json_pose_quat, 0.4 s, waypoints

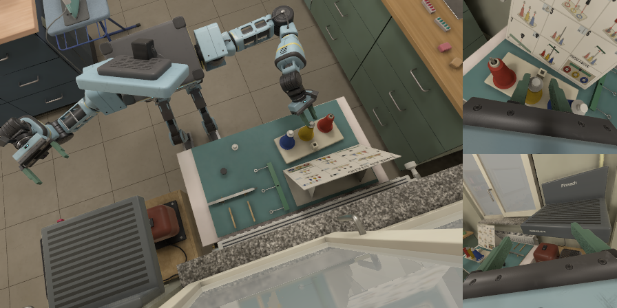R 418 -440 1218, 88 47 -7, 47 -88 -2, 110. L 497 548 948, 68 26 -68, 36 -93 0, 36. Base. Camera 858 123 2037, -30 4 -95, 35 94 -7
{"right": {"position": [0.418, -0.440, 1.218], "rotation": [0.175, -0.711, -0.171, -0.659], "gripper": 0.110}, "left": {"position": [0.497, 0.548, 0.948], "rotation": [0.074, -0.902, -0.168, -0.390], "gripper": 0.036}, "base": [0.000, 0.000, 0.000]}

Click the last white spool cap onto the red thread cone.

{"left": {"position": [0.470, 0.432, 0.969], "rotation": [-0.016, -0.919, 0.045, -0.391], "gripper": 0.041}}
